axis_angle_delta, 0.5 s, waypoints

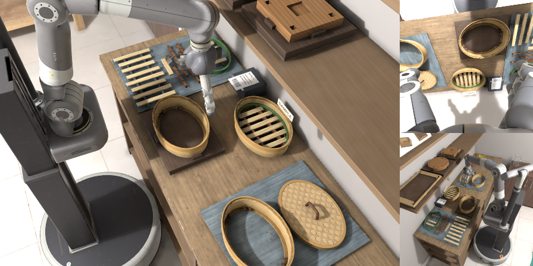R 488 -164 1194, 0 2 -100, 11 99 2, 152, tips 0 -112 163, 30 110 166, 0 110 166, -30 110 166. Base. Camera 148 -1014 2134, 23 57 -79, 93 -37 0

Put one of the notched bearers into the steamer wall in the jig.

position: 4.2 12.5 -7.2; rotation: 0.21 -0.10 -0.97 24.5; gripper: 15.0; thumb: 0.0 2.7 1.3; index: 0.0 -2.3 1.3; middle: 0.0 -2.3 1.3; ring: 0.0 -2.3 1.3
base: 0.0 0.0 0.0
